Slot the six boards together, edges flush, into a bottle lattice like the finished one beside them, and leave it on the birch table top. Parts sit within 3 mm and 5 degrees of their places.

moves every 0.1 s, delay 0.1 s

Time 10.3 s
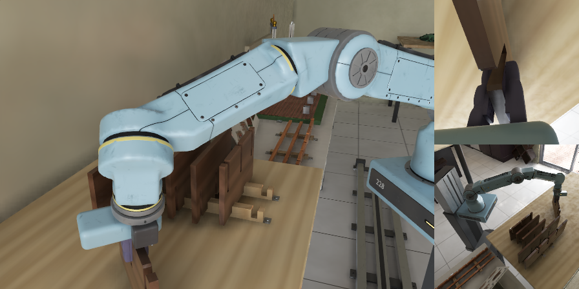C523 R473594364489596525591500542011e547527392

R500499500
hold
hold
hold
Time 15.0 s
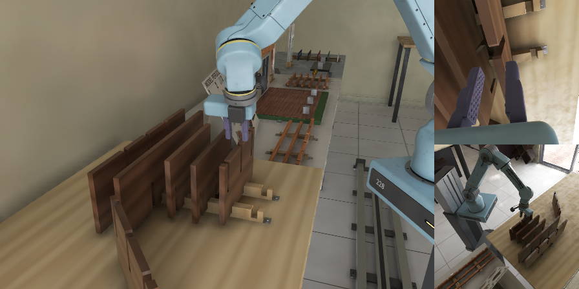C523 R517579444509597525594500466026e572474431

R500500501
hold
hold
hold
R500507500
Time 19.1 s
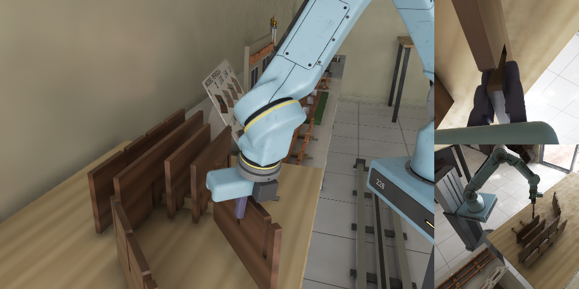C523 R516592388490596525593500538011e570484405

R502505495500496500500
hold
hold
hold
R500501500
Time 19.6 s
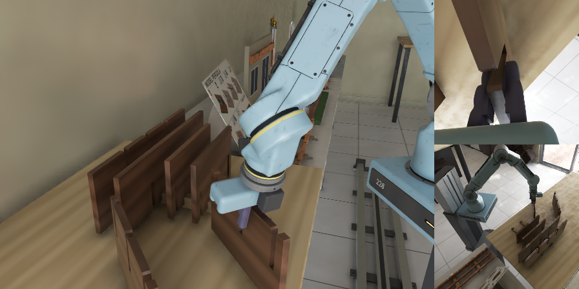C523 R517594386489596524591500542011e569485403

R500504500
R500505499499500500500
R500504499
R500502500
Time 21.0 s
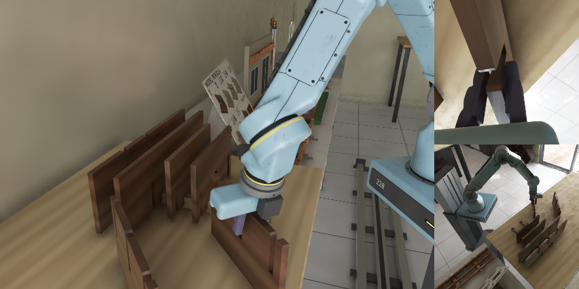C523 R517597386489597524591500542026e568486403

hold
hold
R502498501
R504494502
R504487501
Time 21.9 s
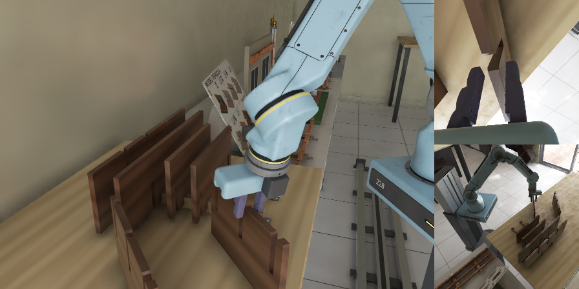C523 R519587386489597523591500542026e572481406

R485477520501505499500
R477482530501508500500
R472486535500509500500
R469491539500511500500
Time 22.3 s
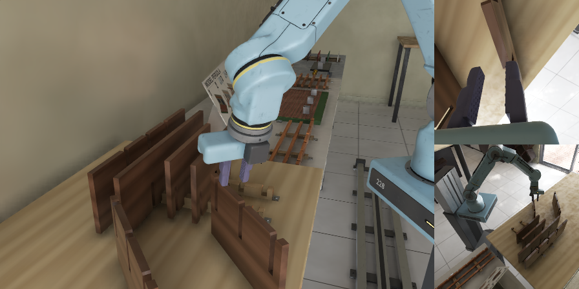C523 R511578396491596525594500534026e573478412

R467494542500513500500
R466496543500514500500
R466498543500514500500
R467501542500515500500
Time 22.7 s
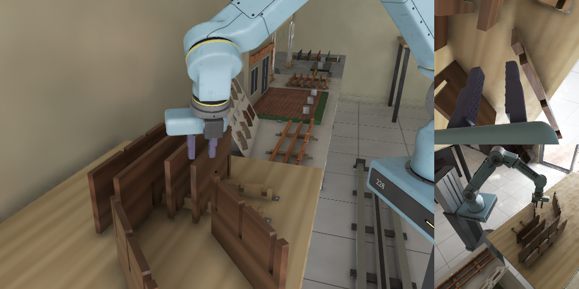C523 R497575414497597526599499515026e566481420

R466502542501515500500
R466503542501515500500
R467504542500515501500
R467505542500513501500
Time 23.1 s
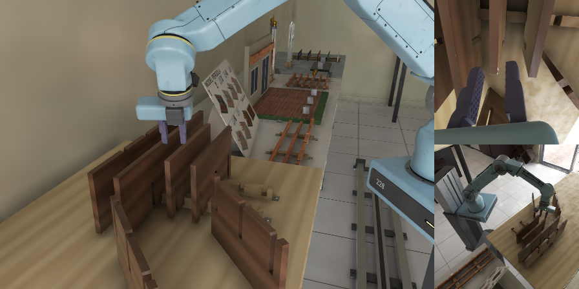C523 R482576433503596527600499492026e555490427

R467505542500513500500
R468505540500512500500
R470505537500510500500
R476504531500508500500
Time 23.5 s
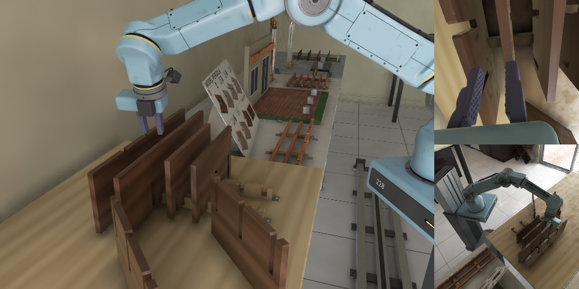C523 R468578451508596526596499474026e544505435

R481504524500506501500
R490502512
R497501504
hold
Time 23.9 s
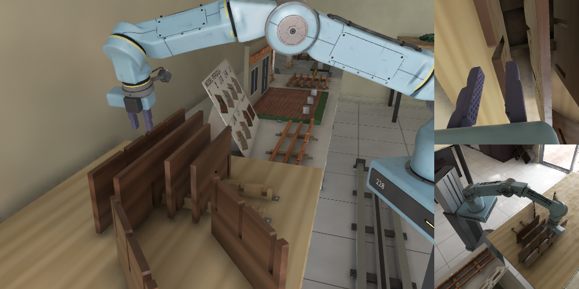C523 R461580459509596525594500467026e537518441

hold
hold
R499506499
R499513500
R498520500500500499500
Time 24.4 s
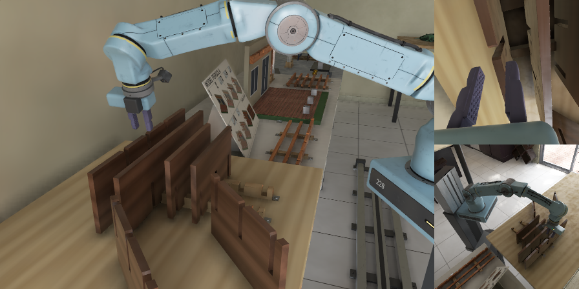C523 R461580459509596525594500467026e537519441

R498524501
R497525501
R497521501
R497514500
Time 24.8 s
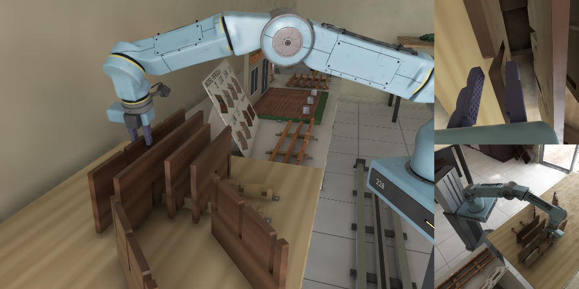C523 R460590459510596525594499467026e535524441

R498509500500500500474
R499504501
R500502501
hold
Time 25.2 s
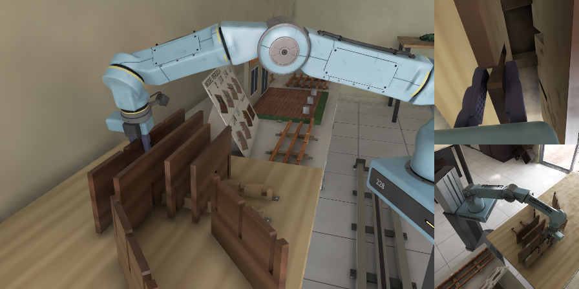C523 R460594459510596525594499467016e534528442

hold
R500499500
R500495500
R500487500
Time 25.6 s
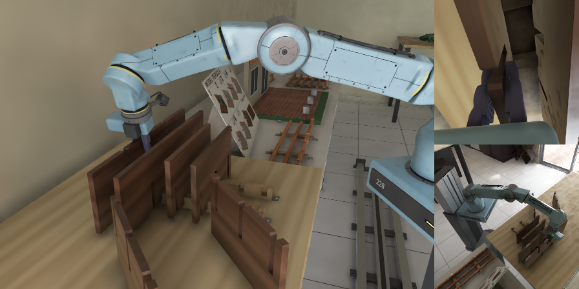C523 R460595459509596525594499467011e534528442

R500480500
R500480500
R500482499
R500489500
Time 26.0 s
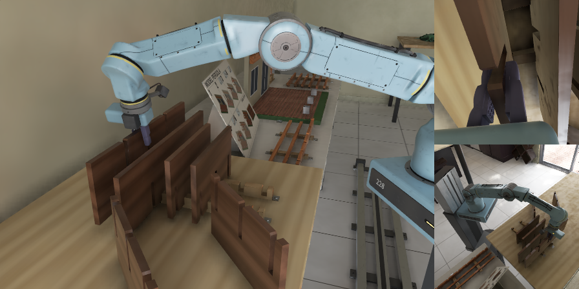C523 R460588459510596525594499467011e535525442

hold
R500499500
hold
hold
hold
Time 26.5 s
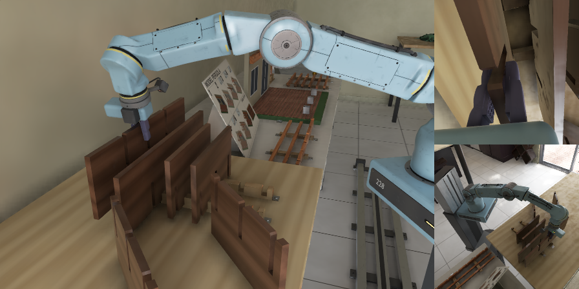C523 R459586459510596525594499467011e535525442

R499489495501500501500
R498479488501501501500
R497470482
R497467479500501501500
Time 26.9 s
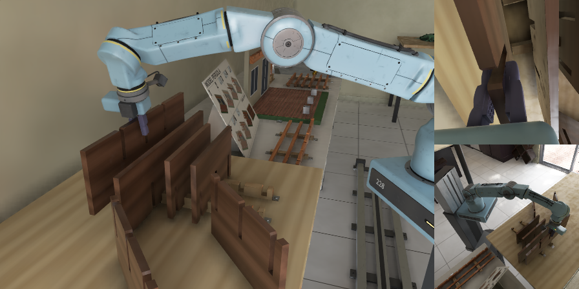C523 R459580456509596526594500466011e535524440

R499464474
R501461469500500502500
R504463466500499502500
R507465464500498501500
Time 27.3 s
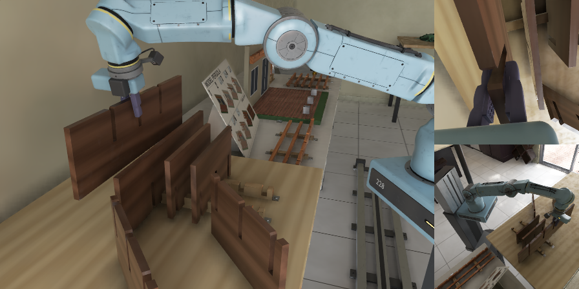C523 R458564444507596526594502466011e536523435

R510469460500496500500
R511473457500495500500
R513477454500493500500
R514481452500492499500
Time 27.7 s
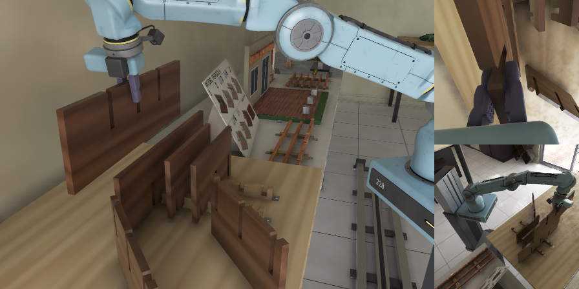C523 R463552426505596526596503471011e539518425

R515486450501491498500
R516489449501490498500
R517492449500489499500
R518496450500488500500
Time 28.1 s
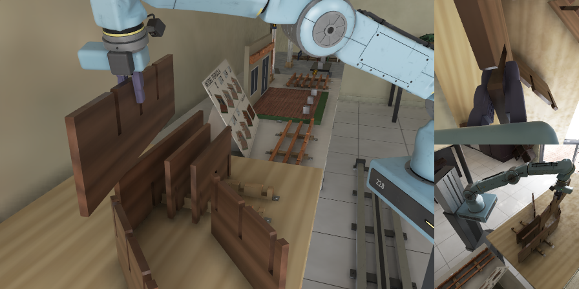C523 R469546404503596527599500486011e543514413

R519501452500488500500
R520505454500488499500
R520509458500487499500
R520515461500487500500
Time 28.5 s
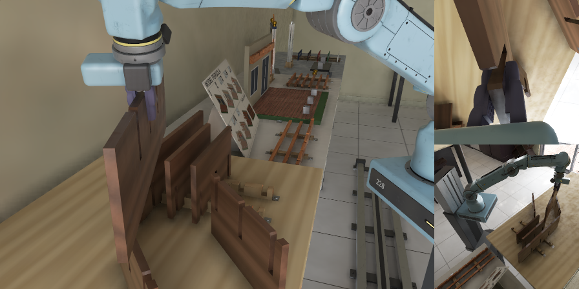C523 R477548383499596527600499505011e551507402

R519520467500487501500
R518526474500488501500
R518533482500489500500
R517539489500490500500
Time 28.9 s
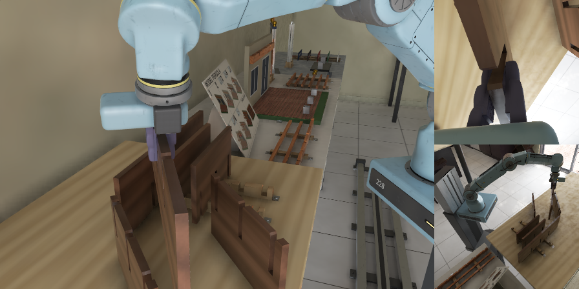C523 R485559370493596526597500524011e559501396

R516543497500491500500
R514545504500492500500
R512545510500493500500
R510543513500495500500
